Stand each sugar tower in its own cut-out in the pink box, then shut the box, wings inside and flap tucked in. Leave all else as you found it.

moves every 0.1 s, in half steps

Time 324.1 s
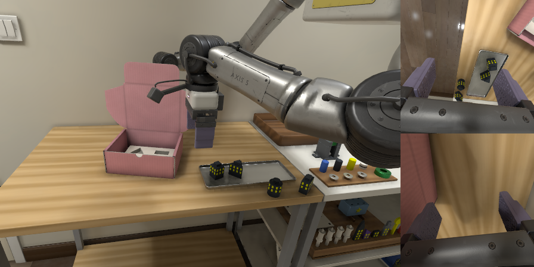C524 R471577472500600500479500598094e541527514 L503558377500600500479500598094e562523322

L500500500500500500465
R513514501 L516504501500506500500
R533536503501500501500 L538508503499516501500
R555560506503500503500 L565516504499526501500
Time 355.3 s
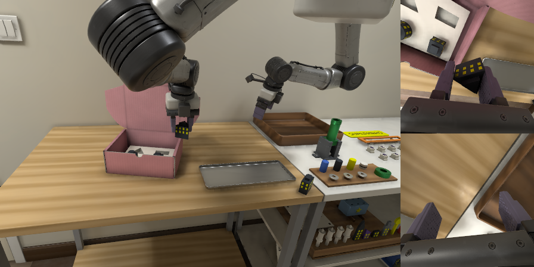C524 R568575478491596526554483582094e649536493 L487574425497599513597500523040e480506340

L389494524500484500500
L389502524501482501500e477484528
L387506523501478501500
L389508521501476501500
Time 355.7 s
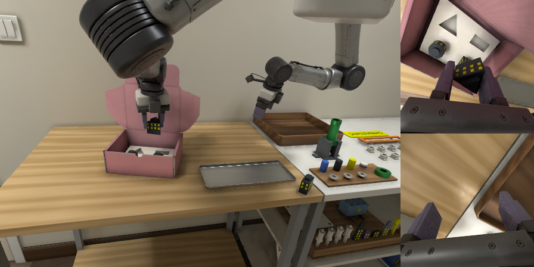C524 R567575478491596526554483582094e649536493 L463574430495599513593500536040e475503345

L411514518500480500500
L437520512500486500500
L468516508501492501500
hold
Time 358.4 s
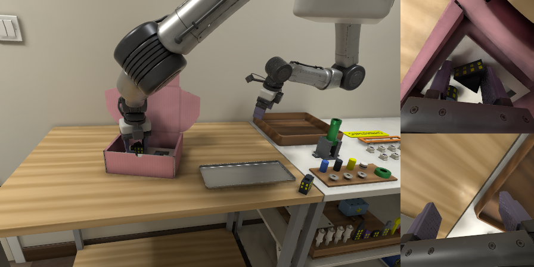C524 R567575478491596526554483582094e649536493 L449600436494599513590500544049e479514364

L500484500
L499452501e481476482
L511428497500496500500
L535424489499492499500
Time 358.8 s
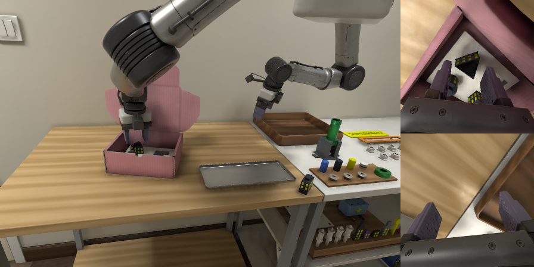C524 R567575478491596526554483582094e649536493 L451590436493599513589500545049e477511360

L567440478499488499500
L587456472499486499500
L598472469499484499510
L605482467499484499500
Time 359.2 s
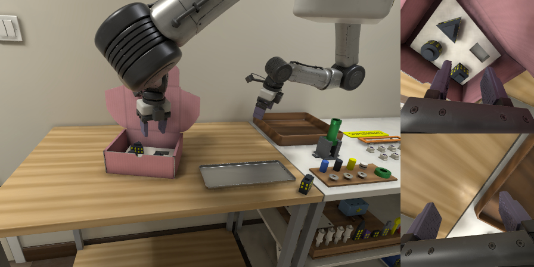C524 R567575478491596526554483582094e649536493 L469581430493599512584500554049e478509349

L607492469500484500500
L608496467500486500500e527514465
L605500467500486500500e528516471
L604502469499486499500
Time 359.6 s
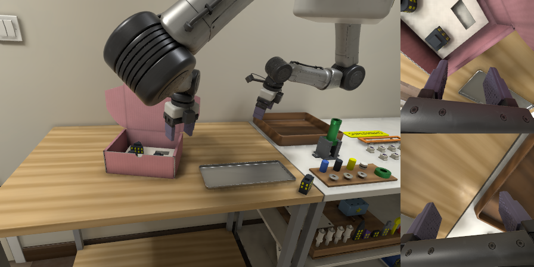C524 R567575478491596526554483582094e649536493 L491580424491599511578500563059e484512341

L605504467499486499500
L607504469500488500500
L605506470500488500500
L605506470500488500500
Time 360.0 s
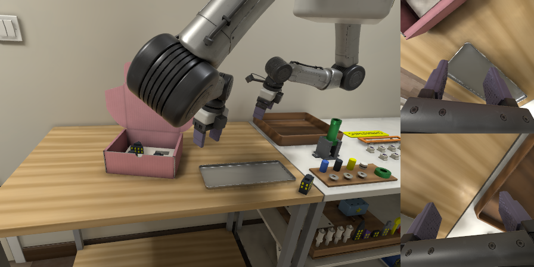C524 R567575478491596526554483582094e649536493 L513581417490599509571500570059e493518337

L605504470500488500500e546528486
L604504469499490499500e546528489
L604504469499490499500e552530489
L605502470500492500500e559532490
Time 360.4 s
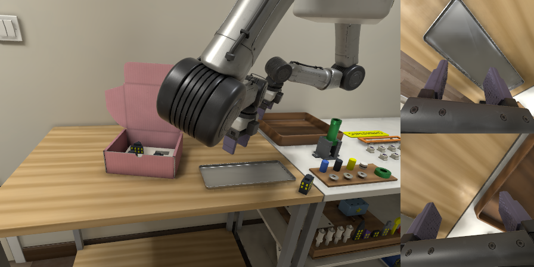C524 R567575478491596526554483582094e649536493 L534582411490599508566500575059e503524334

L607500472500492500500e563530491
L607500472500492500500e565530493
L607500472500494500500
L607500472500496500500
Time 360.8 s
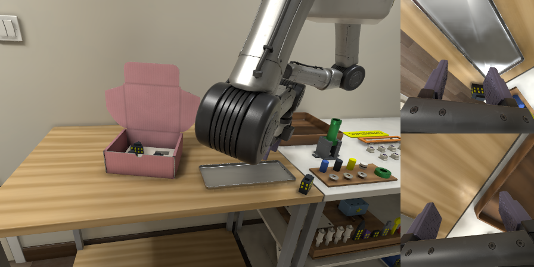C524 R567575478491596526554483582094e649536493 L557582405489599508562500578059e517530332

L607498472500496500500
L605498473500496500500e571520498
L605500473500496500500e571516501
L607500474500496500500e572514499
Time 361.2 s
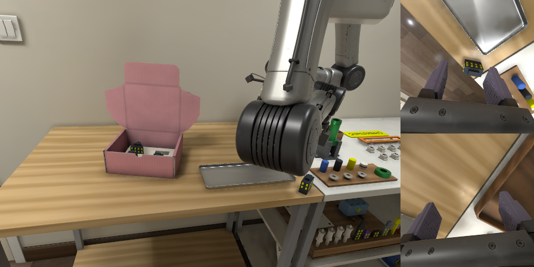C524 R567575478491596526554483582094e649536493 L579581400488599508560501580059e532534331

L593508478499496499500
L565522484
L534526491500498500500
L513516495
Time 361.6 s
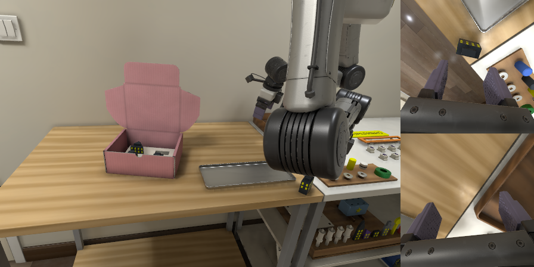C524 R567575478491596526554483582094e649536493 L591585396488599507558501581059e542536331

hold
hold
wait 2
L487518507501504499500
L478538515501510499500
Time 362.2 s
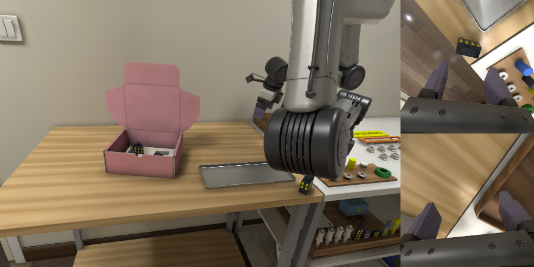C524 R568575478491596526554483582094e649536493 L590587397489599508559500581059e542536332

L475554518500510500500
L482558513500508500495e479508522
L492558506
L496550502500502500495
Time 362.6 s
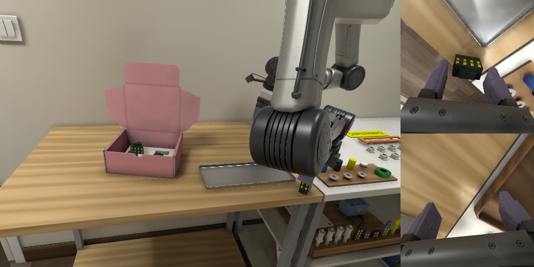C524 R567575478491596526554483582094e649536493 L586598400489599509563500577055e538537335

L500530500500500500495
hold
L500500500500500500495
hold
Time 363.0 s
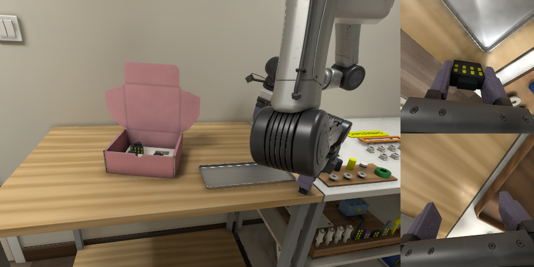C524 R567575478491596526554483582094e649536493 L586602400489599509563500577048e538538336

L501500499500500500495
hold
L500500500500500500495
L500500500
L500484500
L500456500
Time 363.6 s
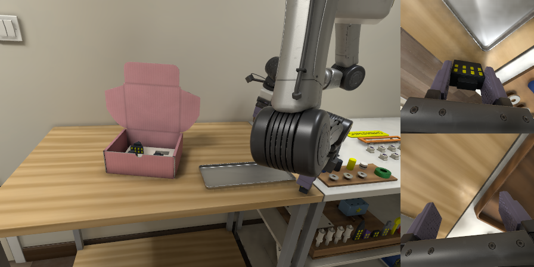C524 R567575478491596526554483582094e649536493 L586600400489599509564500577048e538537336

L482440505500504500500e479492491
L449442513500512500500e449490499
L416456522500520500500e425488503
L397470527499524499500e415482505
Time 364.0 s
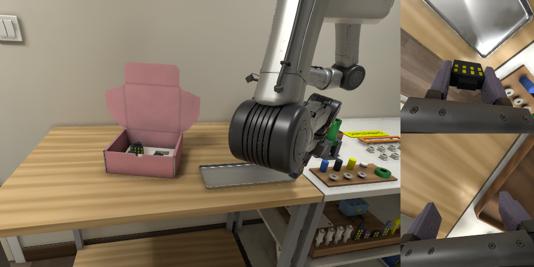C524 R567575478491596526554483582094e649536493 L574589403491599510571500570048e530535335

L392480527499524499500e413476508
L392484527500524500500e413472508
L392486527500524500500e414468509
L393486528500524500500e418464511
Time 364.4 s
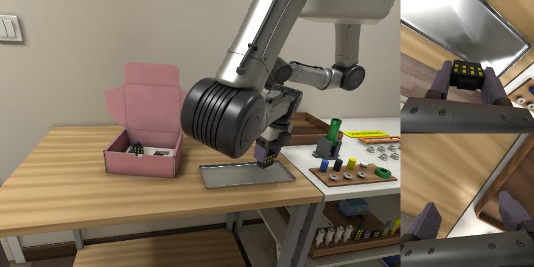C524 R568575478491596526554483582094e649536493 L552586408493599510582500557048e511530336

L393482531500524500500e421460511
L393480531500524500500e425458512
L393476531500522500500e428454512
L398472532500522500500e432454513
